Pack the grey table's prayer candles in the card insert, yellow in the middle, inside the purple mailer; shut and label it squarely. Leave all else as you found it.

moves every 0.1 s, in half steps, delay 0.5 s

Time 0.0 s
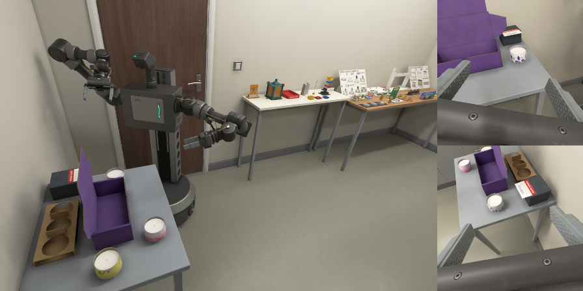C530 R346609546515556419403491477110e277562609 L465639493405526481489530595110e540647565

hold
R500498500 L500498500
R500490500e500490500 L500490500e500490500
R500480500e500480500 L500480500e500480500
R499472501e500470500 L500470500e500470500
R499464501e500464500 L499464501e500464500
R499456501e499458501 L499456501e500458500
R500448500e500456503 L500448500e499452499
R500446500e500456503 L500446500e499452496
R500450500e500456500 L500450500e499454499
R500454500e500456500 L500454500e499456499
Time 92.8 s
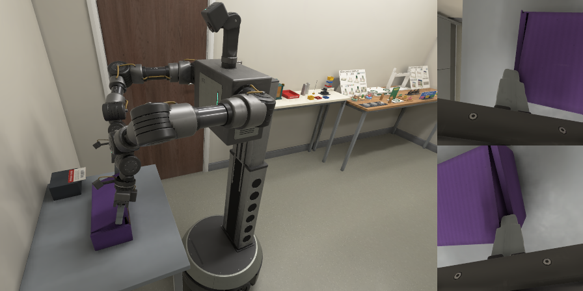C530 R392669464494595470462525589000e384573538 L419665396485591462472533590000e460563388

R508498482 L493504517504502502500
R508498479 L493504519503502503500
R510500478 L493504519504502504500
L493506522
R510498478
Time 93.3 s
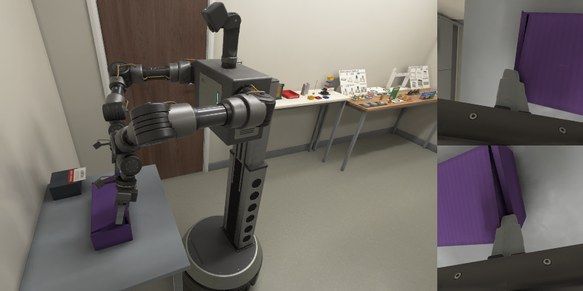C530 R392669464493595471462524589000e385573537 L419665396484590460471535589000e460563389

L492504521505502503500
hold
hold
R508498482 L493504517
R505498488 L495504512
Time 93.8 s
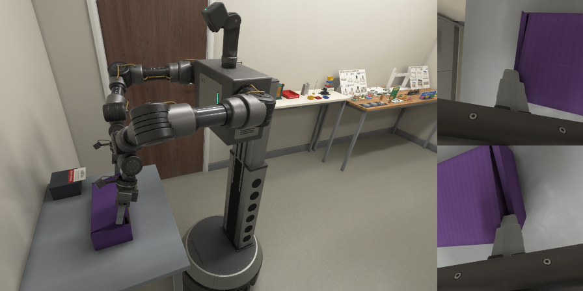C530 R392669464493596472462523589000e385573536 L419665396484590459470536589000e459564390

R503498492 L497504508
R502498496 L498502504506502500500
R500496497 L498500504506502498500
R501494499 L498498504506502495500
R501490499 L497494503507500493500
R501488501e497484505 L499490501505500493500
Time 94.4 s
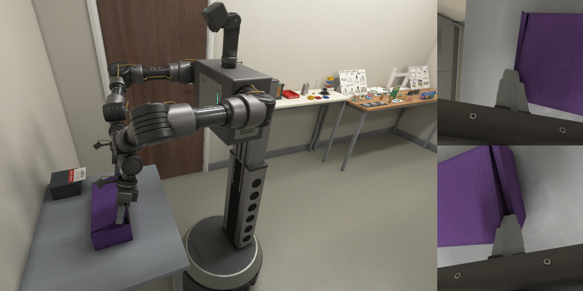C530 R392669464493596472462523589000e385573536 L419665396483590459470535589000e459564389

R495484515e495480515 L500480497503500495500
R488478529e493480531 L502470496504500499500
R479454548 L495464507512496508500
R475434557 L484468525520492517500
R484450539 L473478545530490527500
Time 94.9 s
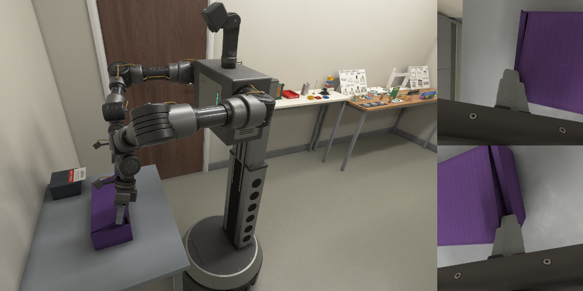C530 R392669464494595470462525589000e384573538 L419665396486592462472533590000e460563388

R495480515 L468490558535488533500
L482514546528490526500
L498536528516494515500
L509540516
L509530510
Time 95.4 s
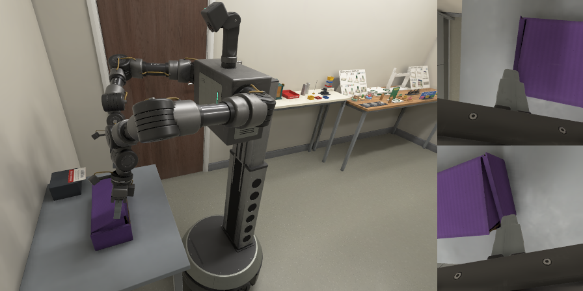C530 R388660473494595469461526588000e383565548 L418658398484594470469524592000e464558384

L508516506
hold
L503504500501500499500
hold
hold
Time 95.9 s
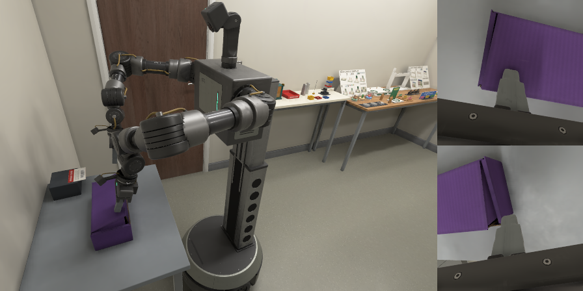C530 R387657474494595470461526589000e383563550 L415662407469594486460500592000e470564377

L504520502
L505536503e494520505
R500500500 L505542503
L501534501
L501524501
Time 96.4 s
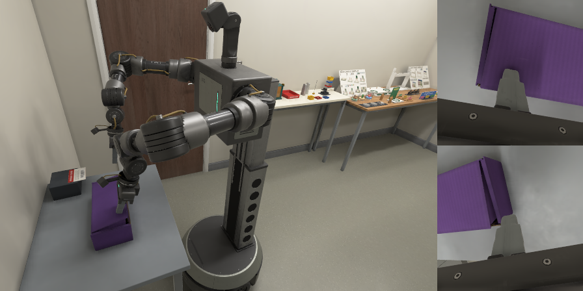C530 R387657475494595469461526589000e383563550 L415664408469594487460500592000e470566377

hold
hold
R497498505493506498524 L501488501500500500522
R494496511483512496500 L500468500500502500500
R492494518475518496500 L496450498500516500500
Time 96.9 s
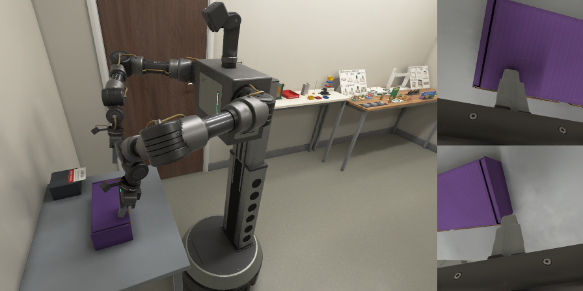C530 R388657475494595469461526589000e383563550 L416670408468594486460500592000e469570377

R493492522469522495500 L494446500500530500500
R490494525466524495500 L492458497500544500500
R485496522468524494500 L490474495501552501500
R473504518468524494500 L488484492501556501500e530488476
R462510518466524495500 L489488494501556501500e528484480
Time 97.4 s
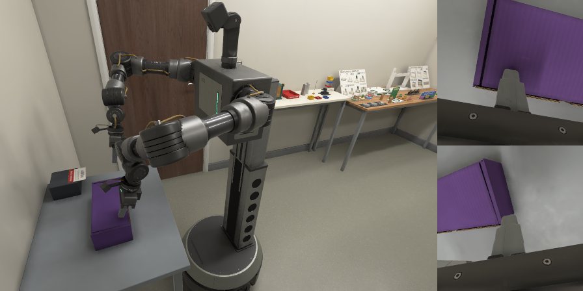C530 R387657476494593465465531589000e382565555 L416668408468594487461500592002e469568377

R451522520468524497500e523554574 L490488495501556501500e524488484
R438528520469524495500 L492486497501556501500
R434530519469522495500 L492484497501556501500
R432534517469520495500 L493488493501556501500
R431534519470522497500 L493488493501556501500
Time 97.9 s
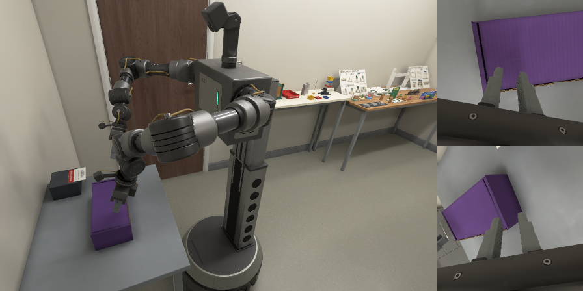C530 R383656481488581443485556582024e384575578 L414659408465594499498500600022e476562371

R429534520470522497500 L493488495501556501500
R431532519470522497500 L493486495501556501500
R434532519470520497500 L493486495501554501500
R447526515476518497500 L496490496501544501500
R461522510482514498500 L497492497500532500500
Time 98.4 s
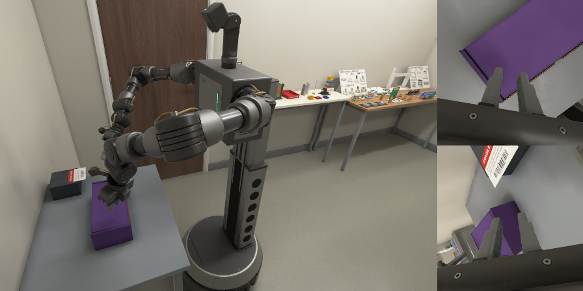C530 R368663486478564426503576565024e389588593 L412655406468593517546499589022e481559368

R481510503 L500496497500518500500
L500498497
R500498500 L501500499
hold
hold
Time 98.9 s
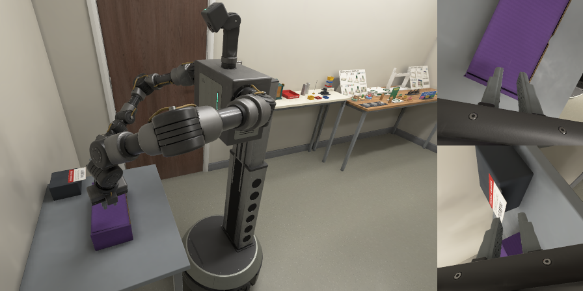C530 R351671491465546418516589543024e394602596 L410652405478593531581499559022e479557370

R491502481
R484506461
R479506449e486510448
R480506453499502499500e487506452
R486502469
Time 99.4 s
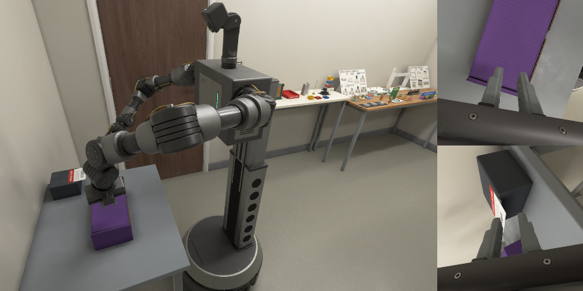C530 R349672492463542417517591539024e395604595 L410652405481593532585499552022e478556371

hold
R500498500
hold
hold
R501500499501500501476
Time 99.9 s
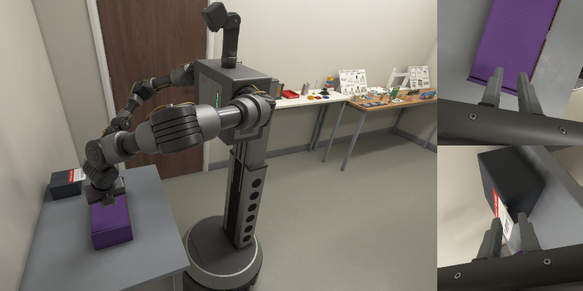C530 R345673482463542417518591538024e393606586 L410652404481593532585499552022e478556371

hold
R500500500500500500500
hold
hold
hold
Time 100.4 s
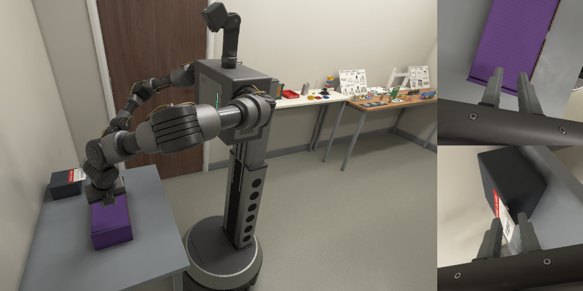C530 R344673482462542417518591538024e392606585 L410652405481593532585499552022e478556371

hold
hold
hold
hold
hold
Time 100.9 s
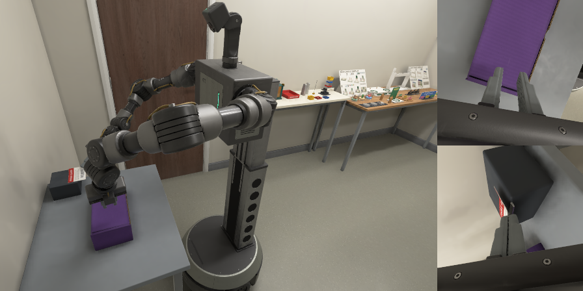C530 R345671481462540417517592537000e392606585 L410651405481593532585500552022e478556371

R500508503509500492500
R501498501514500485500
R504480499514500482500
R507460493509500486500
R512442484503498497500
R517436477497496508500
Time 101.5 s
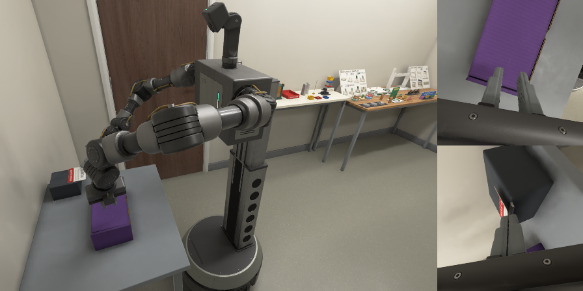C530 R345671481462540416517592536000e392606585 L410651405481593532585500552022e478556371

R526436466494498514500
R539448457492498512500
R557466447494500508500e497506481
R574484442497502505500e496514469
R584494438497502503500e497522460
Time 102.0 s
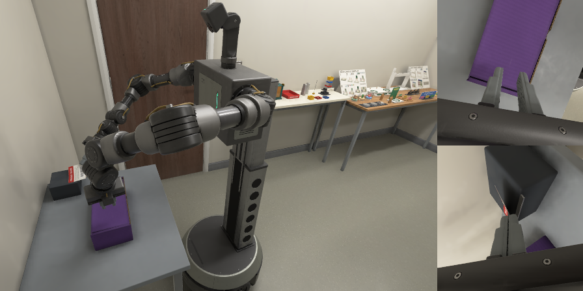C530 R346665480466549420526587542000e390598586 L410652405481593532585499552022e478556371

R587500439e500530455
R587502439496500501500e502534451
R586500440
R589502440499502501500
R587500439499502501500
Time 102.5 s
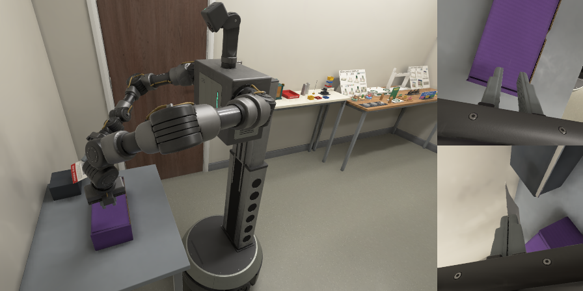C530 R357653468462542418518591538000e389598583 L410652405481593532585499552022e478556371

R587500439e515544430
R586500440496502501500e518542427
R569500452
R550502466
R527500482
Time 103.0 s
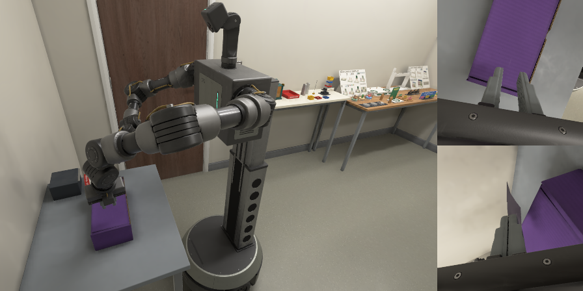C530 R379653452461540417517592536000e389606571 L410652405481593532585499552022e478556371

hold
hold
hold
hold
R499520499 L494510511
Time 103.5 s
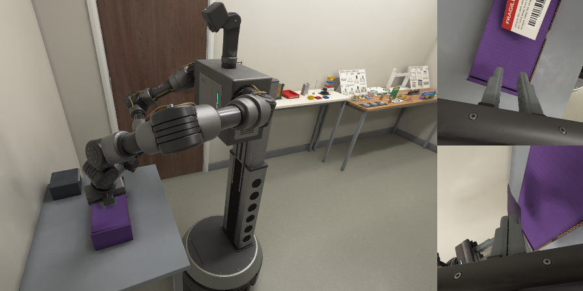C530 R398654439459538417517593534000e393616555 L410652404481593532585499552022e478556371

R497540497500498500500 L486522523
R499550499 L478534536
R499544499499498501500 L472538541499498501500
R501542499 L472540544
R501534499 L476538540
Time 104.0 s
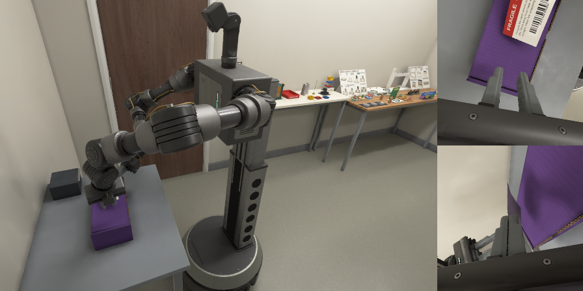C530 R399654438459538417517593534000e394617554 L410652405481593532585499552022e478556371

R500520500 L481534536
R500506500 L484530533
L489524526
L492520518
L495516510
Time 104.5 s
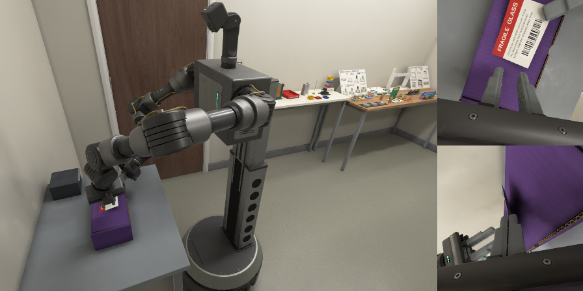C530 R399664438460537416516593534000e397623553 L404660413481593532585500553022e471563376

L498516504
L500516500
L501516499
hold
hold
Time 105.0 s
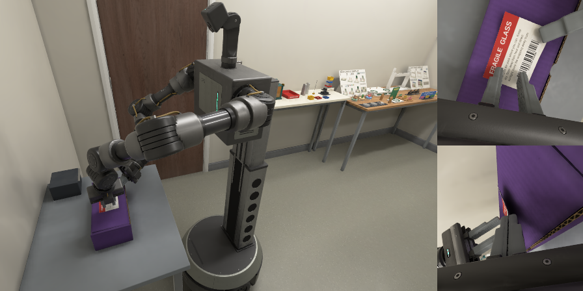C530 R399667437460537416516593534000e398624553 L400667420480593532585500553022e465569381

hold
R499500501501500499514
R500498500
R500496500
R500496503e494492500
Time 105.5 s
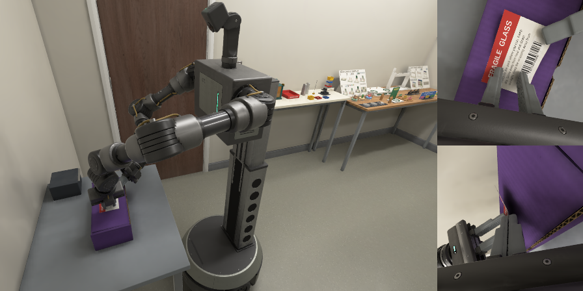C530 R399667437460537416516593533000e399624553 L400670421480593532585501553022e465571382

R500496516
R503498527 L500506500
R506500543 L501494501
R504500550 L497482508
R490500546 L478478536
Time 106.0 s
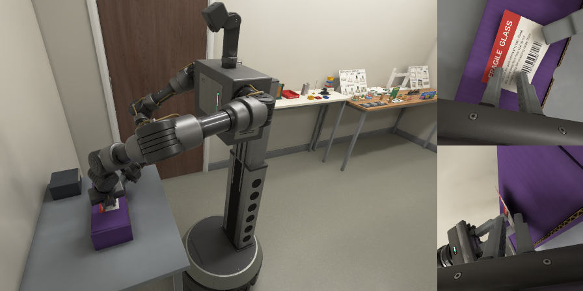C530 R399666437460538416516593534014e398624553 L400670421479593532585501553022e465571382

R475502535 L461486564
R470510524 L454496578
R477516513e497494508 L456502574
R490518504e500498500 L472510546
R497516500 L489518518
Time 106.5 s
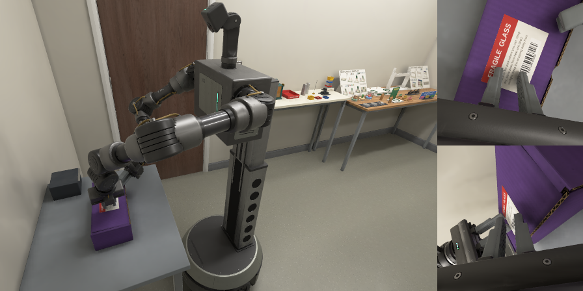C530 R400666445460538416516593534014e397623560 L400669422480593532585500553022e465570382

L500520497
L501518492
R499514499 L504510486
L509508474
L517508458
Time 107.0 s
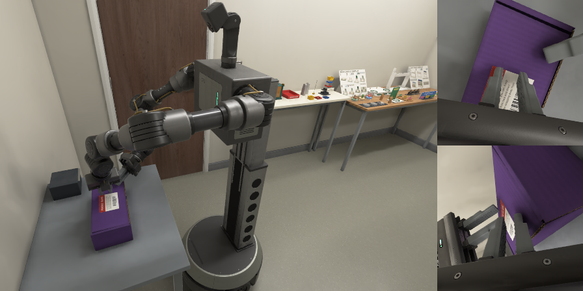C530 R395668451461537416516593533013e397621565 L391667438480593532585500553022e455571395

L522508446
L525508441
L525508441
L525508441
L523508445
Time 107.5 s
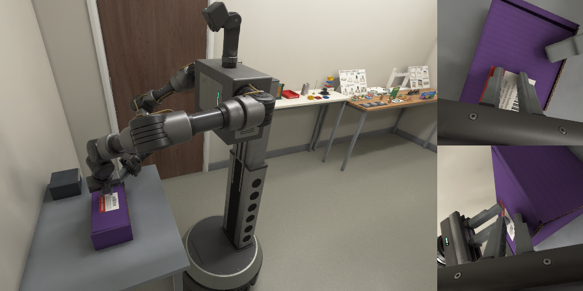C530 R395668451460536416516593533013e397622565 L391670437480592532585500552022e456573394

L515508460
L508508476
hold
hold
hold
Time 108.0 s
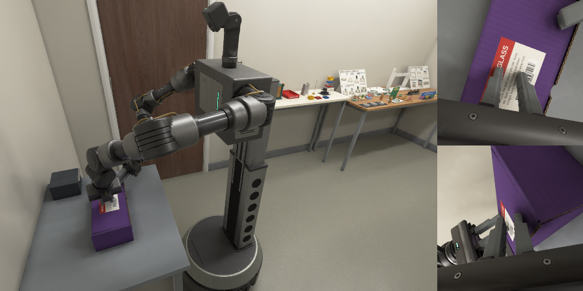C530 R395668451460536415516593532013e397622565 L397670425479592533585501552022e462572385

L505508485
L508506476
L514498480
L514488495
L501484528
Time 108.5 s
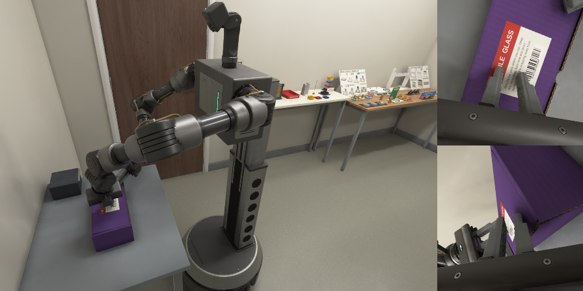C530 R395668451460536416516593532013e397622565 L398670420479592532585501552022e464572383

L487484554
L477490571
L473496575
L475504571
L477508561
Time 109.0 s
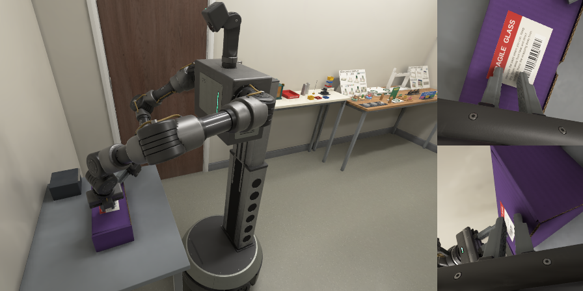C530 R395668451460536416516593533013e397622565 L401669418480593532585500553022e466570381

L485514537
L495518515
L499520499
L500516494
L504510486
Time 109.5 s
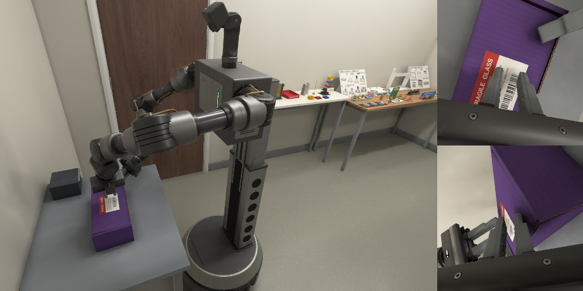C530 R395668451460536416516593533013e397622565 L397667435480593532585500553022e459570389

L510506475
L517508458
L521508449
L523506442
L525506441
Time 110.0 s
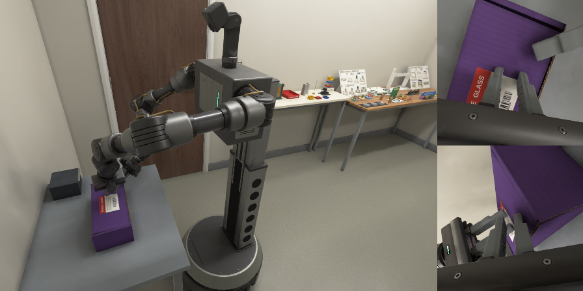C530 R395668451460536416516593533013e397622565 L395670439480593532585500553022e457573393

L523506442
L523508448e520488474
L520508456e515490478
R497510503 L515504463e515492484
R497492503 L509486474e512486487
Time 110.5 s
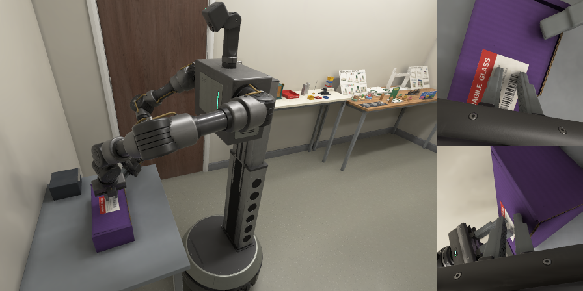C530 R395668450460536415516593532013e397622565 L399670431479592532585501552022e461573386

R497474503 L507468483
R499474501 L502468496
R503486503
L501498501
hold
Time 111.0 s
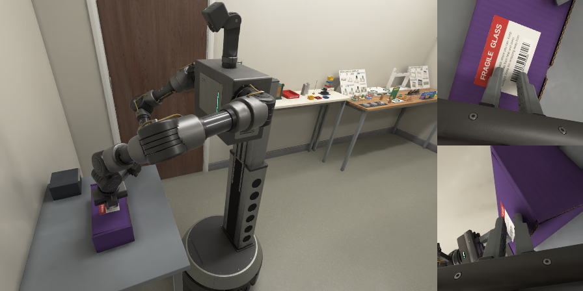C530 R395668450461536415516593532013e397622565 L403670420479592532585501552022e467570380

hold
hold
R498482507500500500528 L505480493500500500538
R496464517501498501500 L512462484500496500500
R499452535512490508500 L533450468500486500500
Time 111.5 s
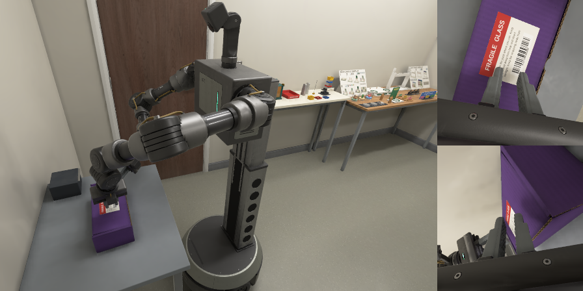C530 R395664451460538416516593534014e395619566 L404665418480593532585500553022e468567378

R508454551525482513500e463414543 L558454457500478500500
R512458562532478517500e461396540 L574456451501470501500
R515462565536474519500e465390536 L580460448501466501500
R515466565537474518500 L580462448501466501500
R512466567537474518500 L581462447501466501500
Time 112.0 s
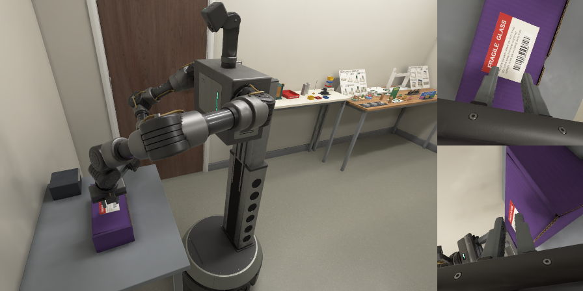C530 R394661452460538416516593534023e394617568 L405662417480593532584500554040e470564377

R511466570537474518500 L580462448501466501500
R512468567537476518500 L578464449500468500500e597478467
R509474556532480515500 L565470458500474500500e579482478
R505482541523484511500 L547480469500480500500e557490486
R501492523514492506500 L525492483501488499500
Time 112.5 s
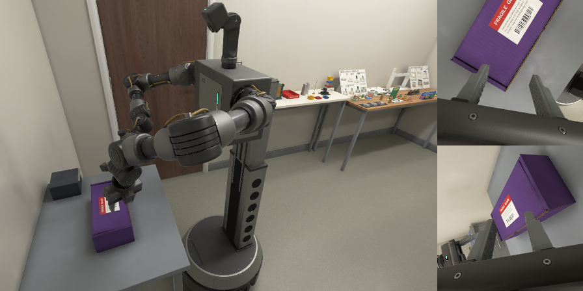C530 R397650467469554422494581558042e386593577 L422651404471592526568501573060e491557362

R498498510
hold
hold
L500500500
hold
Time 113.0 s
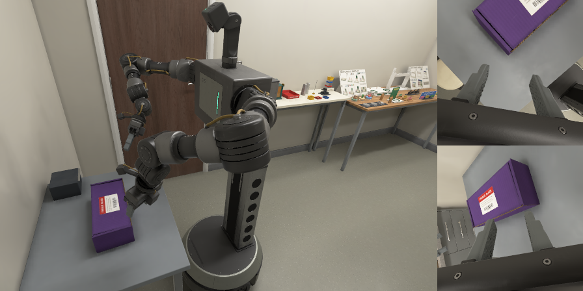C530 R400642482475570433472561574042e384569579 L440643393464592518547501588060e514553354

hold
hold
hold
hold
hold
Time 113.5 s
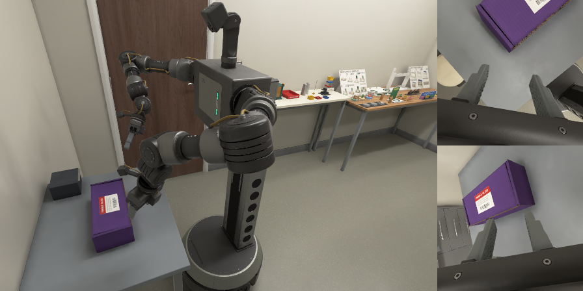C530 R400642483474571435470559575042e384567579 L441642392464592518545500589060e516553353

hold
hold
hold
hold
hold
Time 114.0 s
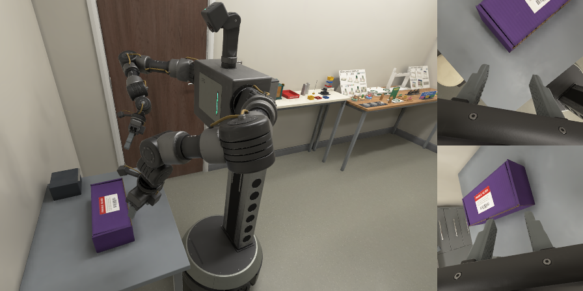C530 R400642483474571435470559575042e384567578 L441642392465592518545500589060e516553353

hold
hold
hold
hold
hold
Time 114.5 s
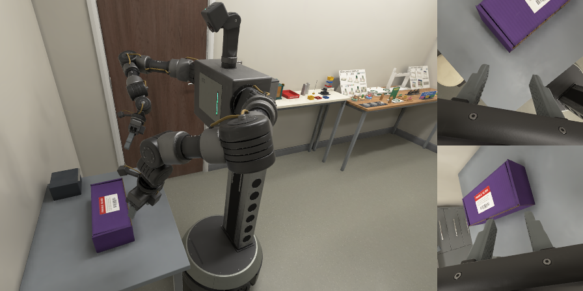C530 R400642483474571435470559575042e384567578 L441642392465592518545500589060e516553353

done
